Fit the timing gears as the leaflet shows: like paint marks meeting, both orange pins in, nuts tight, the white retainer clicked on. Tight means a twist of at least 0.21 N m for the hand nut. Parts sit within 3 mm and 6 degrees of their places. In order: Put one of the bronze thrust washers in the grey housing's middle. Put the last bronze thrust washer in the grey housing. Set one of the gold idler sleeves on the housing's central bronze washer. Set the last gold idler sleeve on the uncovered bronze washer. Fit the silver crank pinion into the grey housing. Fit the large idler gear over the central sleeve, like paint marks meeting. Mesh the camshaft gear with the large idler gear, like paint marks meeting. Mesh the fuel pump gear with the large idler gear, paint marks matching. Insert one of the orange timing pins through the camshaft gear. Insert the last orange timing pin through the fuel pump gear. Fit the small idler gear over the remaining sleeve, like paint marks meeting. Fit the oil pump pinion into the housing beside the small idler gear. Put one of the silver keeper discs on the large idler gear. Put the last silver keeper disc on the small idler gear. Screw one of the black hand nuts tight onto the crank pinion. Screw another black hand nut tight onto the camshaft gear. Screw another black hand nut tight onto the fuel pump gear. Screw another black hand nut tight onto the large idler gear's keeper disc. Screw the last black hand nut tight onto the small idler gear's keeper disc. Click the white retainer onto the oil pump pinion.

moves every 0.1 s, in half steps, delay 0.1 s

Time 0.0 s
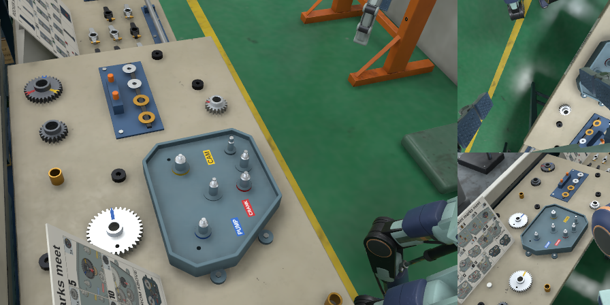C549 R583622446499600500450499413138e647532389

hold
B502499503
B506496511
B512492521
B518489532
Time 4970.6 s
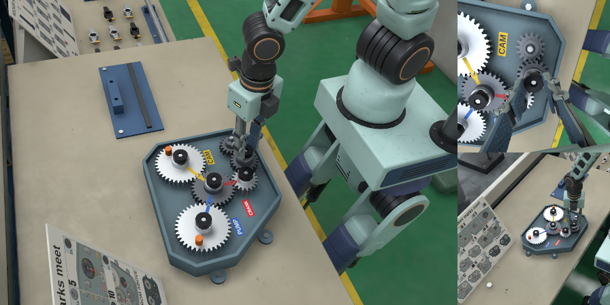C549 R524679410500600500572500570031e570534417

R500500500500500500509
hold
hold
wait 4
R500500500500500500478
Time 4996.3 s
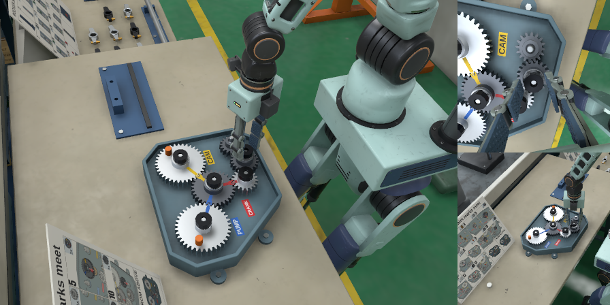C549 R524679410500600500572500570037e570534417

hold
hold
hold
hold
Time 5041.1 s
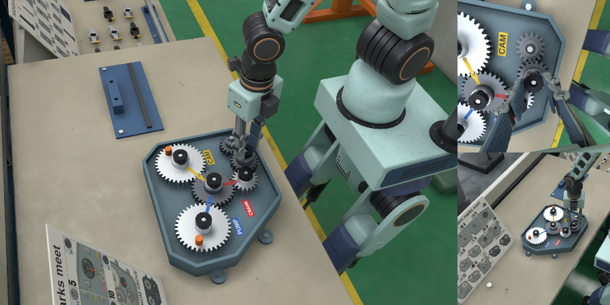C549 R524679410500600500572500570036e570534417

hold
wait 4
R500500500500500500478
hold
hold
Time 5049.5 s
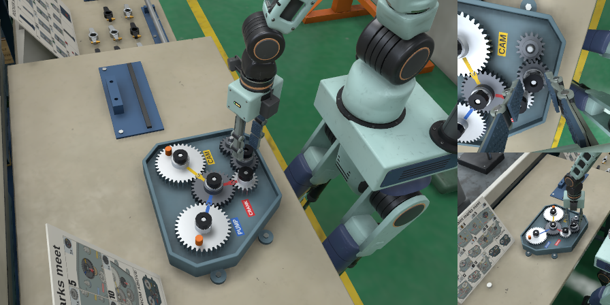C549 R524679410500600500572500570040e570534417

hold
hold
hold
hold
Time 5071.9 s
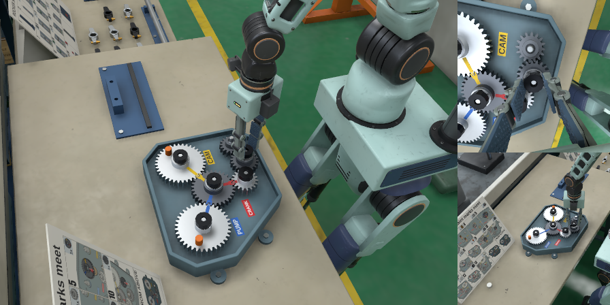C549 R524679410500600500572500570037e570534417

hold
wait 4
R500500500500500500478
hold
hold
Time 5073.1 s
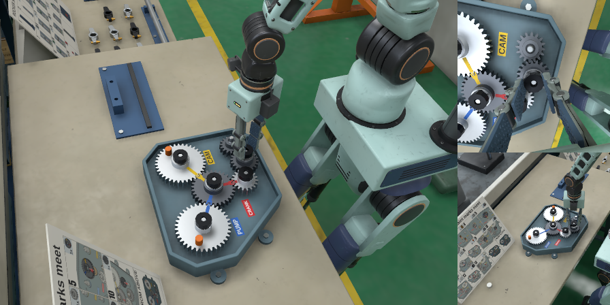C549 R524679410500600500572500570031e570534417

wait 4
R500500500500500500514
R500500500500500500509
hold
hold
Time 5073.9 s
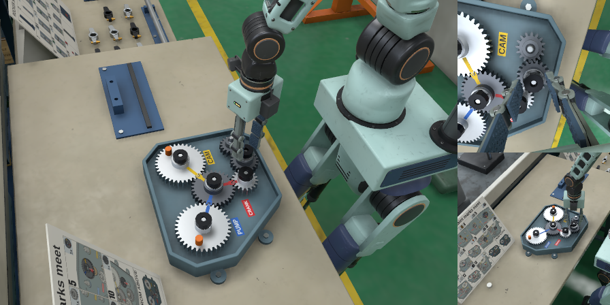C549 R524679410500600500572500570040e570534417

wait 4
R500500500500500500478
hold
hold
hold
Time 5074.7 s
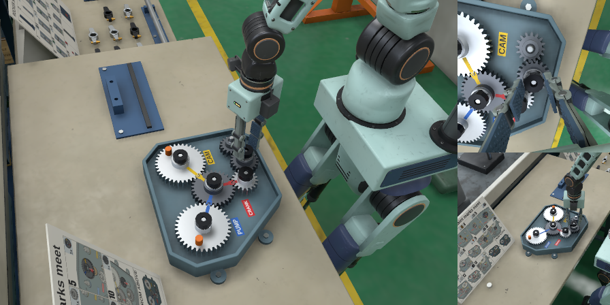C549 R524679410500600500572500570032e570534417

hold
hold
hold
hold
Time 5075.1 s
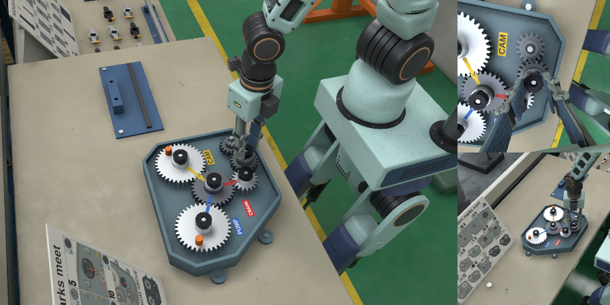C549 R524679410500600500572500570031e570534417

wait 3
R500500500500500500514
R500500500500500500509
hold
hold
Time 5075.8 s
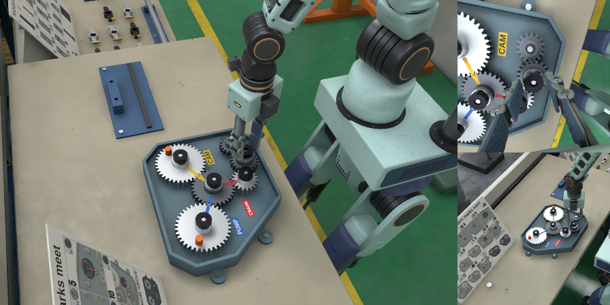C549 R524679410500600500572500570040e570534417

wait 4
R500500500500500500478
hold
hold
hold
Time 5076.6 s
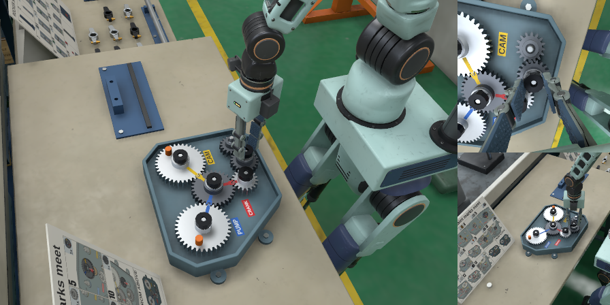C549 R524679410500600500572500570032e570534417

hold
hold
hold
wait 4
R500500500500500500515
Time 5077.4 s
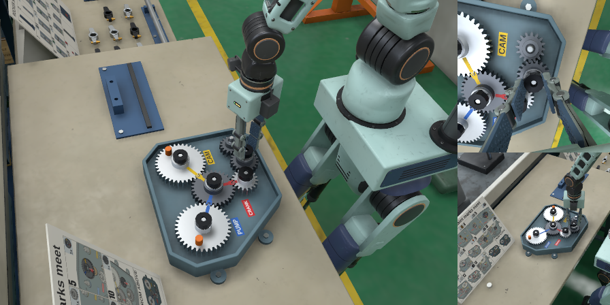C549 R524679410500600500572500570031e570534417

R500500500500500500509
hold
hold
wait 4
R500500500500500500478
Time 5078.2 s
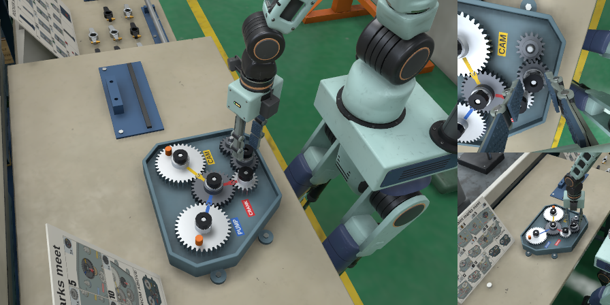C549 R524679410500600500572500570041e570534417

hold
hold
hold
hold
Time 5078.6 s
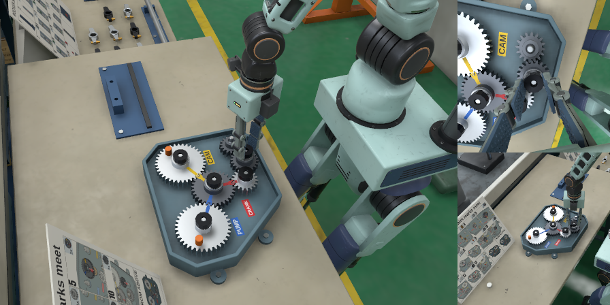C549 R524679410500600500572500570032e570534417

hold
hold
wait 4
R500500500500500500515
R500500500500500500509
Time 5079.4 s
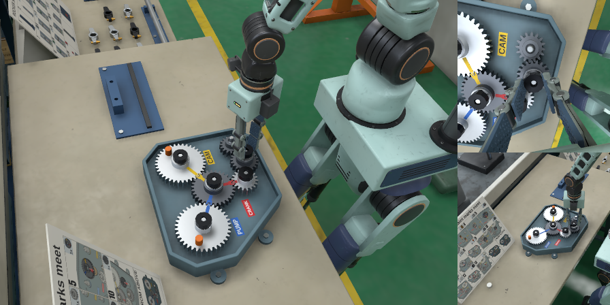C549 R524679410500600500572500570031e570534417

hold
hold
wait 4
R500500500500500500478
hold
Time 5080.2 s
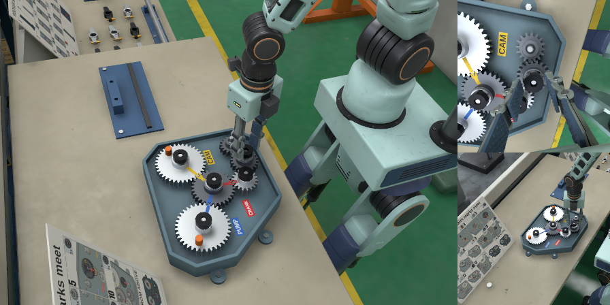C549 R524679410500600500572500570041e570534417

hold
hold
hold
hold
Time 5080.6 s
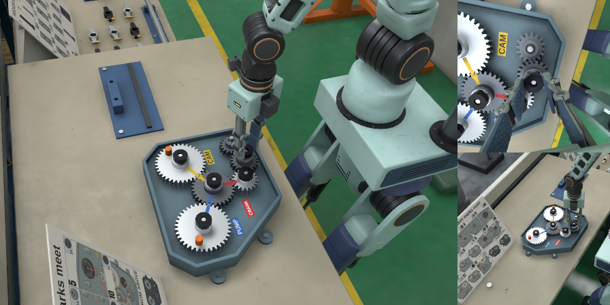C549 R524679410500600500572500570032e570534417

hold
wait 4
R500500500500500500514
R500500500500500500509
hold
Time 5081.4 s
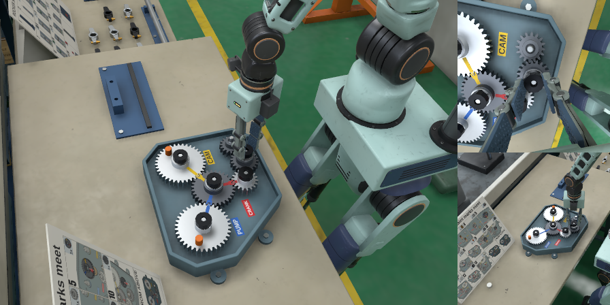C549 R524679410500600500572500570033e570534417

hold
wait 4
R500500500500500500478
hold
hold
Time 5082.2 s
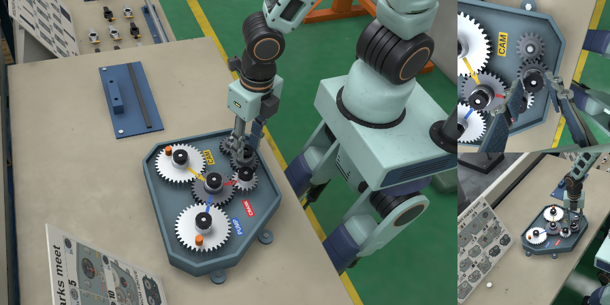C549 R524679410500600500572500570037e570534417

hold
hold
hold
hold
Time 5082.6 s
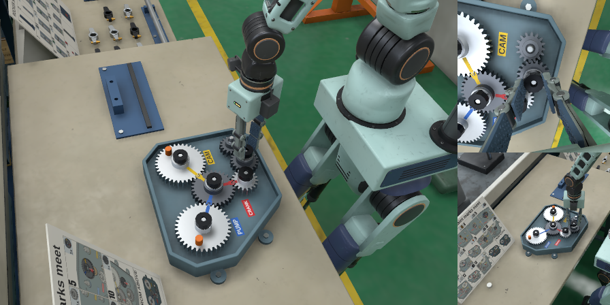C549 R524679410500600500572500570031e570534417

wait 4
R500500500500500500514
R500500500500500500509
hold
hold
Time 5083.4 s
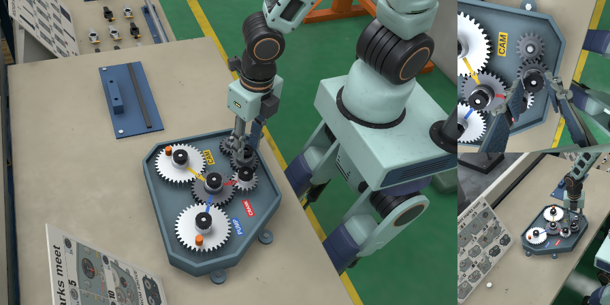C549 R524679410500600500572500570041e570534417

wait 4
R500500500500500500478
hold
hold
hold
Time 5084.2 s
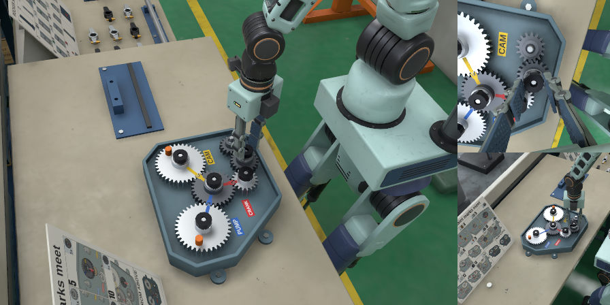C549 R524679410500600500572500570032e570534417

hold
hold
hold
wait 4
R500500500500500500515
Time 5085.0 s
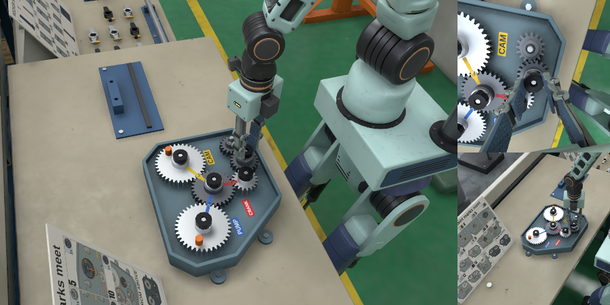C549 R524679410500600500572500570031e570534417

R500500500500500500509
hold
hold
hold
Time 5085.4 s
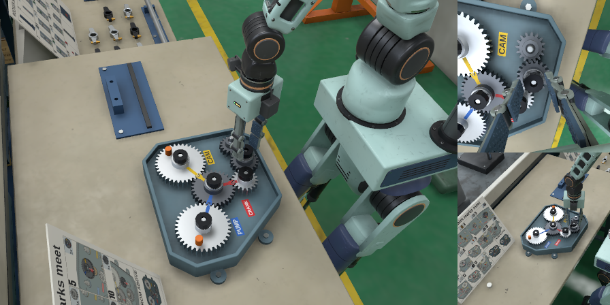C549 R524679410500600500572500570041e570534417

hold
hold
hold
R500500500500500500478
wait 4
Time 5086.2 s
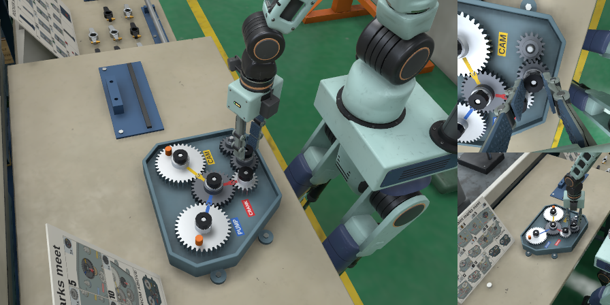C549 R524679410500600500572500570032e570534417

hold
hold
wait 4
R500500500500500500514
R500500500500500500509
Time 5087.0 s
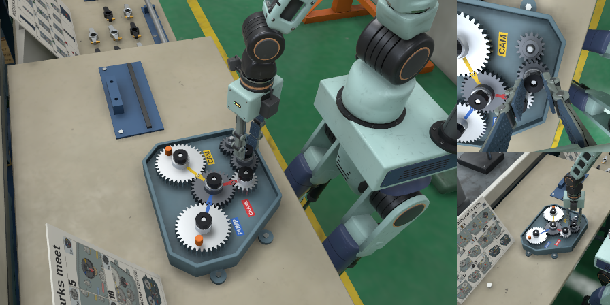C549 R524679410500600500572500570031e570534417

hold
hold
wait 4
R500500500500500500478
hold
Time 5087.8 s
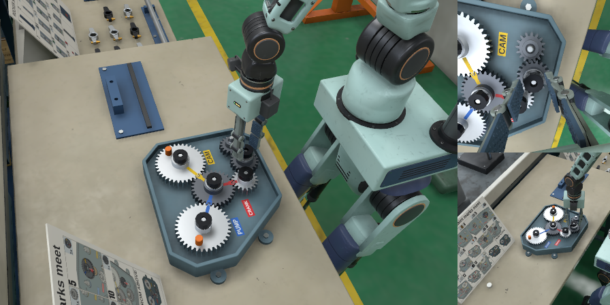C549 R524679410500600500572500570041e570534417

hold
hold
hold
hold
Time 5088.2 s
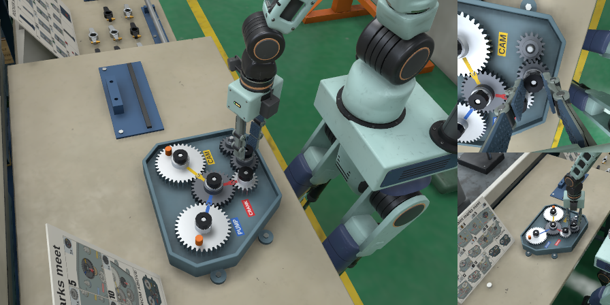C549 R524679410500600500572500570032e570534417

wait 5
R500500500500500500514
R500500500500500500509
hold
hold
hold
hold
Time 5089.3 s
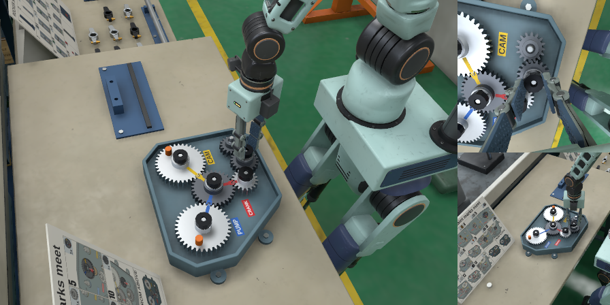C549 R524679410500600500572500570033e570534417

hold
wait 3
R500500500500500500478
hold
hold
